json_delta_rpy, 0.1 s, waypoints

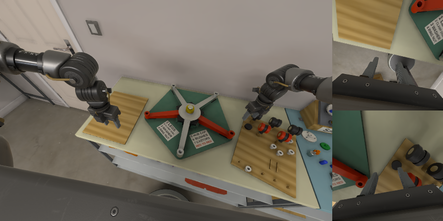R 619 -392 110, 0 0 -100, 41 -91 0, 55. L 399 309 203, 0 1 -100, -12 -99 0, 51. Base. Head 9 52. Camera 124 11 712, 61 10 -79, 16 -99 0

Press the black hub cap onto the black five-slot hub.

{"right": {"position": {"x": -2.2, "y": -37.6, "z": -51.8}, "rotation": {"roll": 0.0, "pitch": 0.0, "yaw": 3.0}}, "left": {"position": {"x": 0.4, "y": 0.8, "z": -0.3}, "rotation": {"roll": -0.2, "pitch": 0.5, "yaw": -0.5}}, "head": {"pan": 0.4, "tilt": 0.0}}
